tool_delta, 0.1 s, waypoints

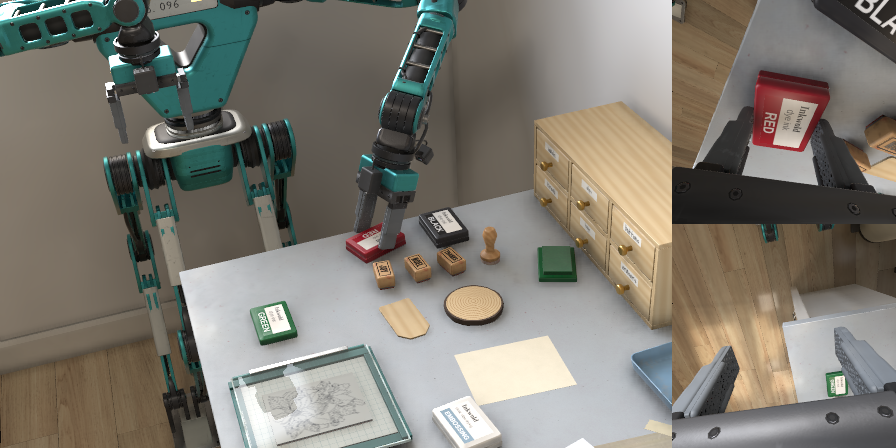R -360 720 1435, 0 100 0, 97 0 26, 94. L -28 930 1392, -29 94 -21, 58 0 -81, 57. Camera 957, -5 54 84, 100 10 0

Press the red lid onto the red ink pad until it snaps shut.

R499500501500500500500 L502499506500501499519
